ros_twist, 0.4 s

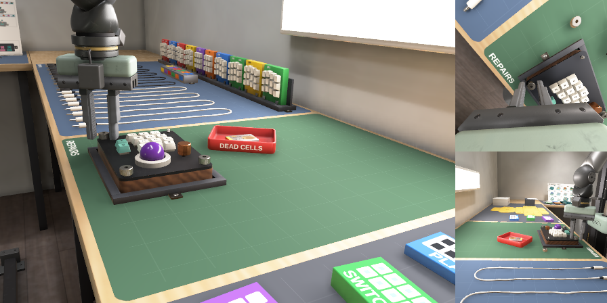R 331 -339 42, 0 0 -100, -43 -90 0, 25. Base. Camera -315 -247 235, 84 -42 -34, -43 -90 3

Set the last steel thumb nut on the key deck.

twist: {linear: {x: 0.005, y: -0.012, z: 0.041}, angular: {x: 0.00, y: 0.00, z: 1.28}}
gripper: {position: 0.025}
cmd_vel: {linear: {x: 0.000, y: 0.000}, angular: {z: 0.000}}
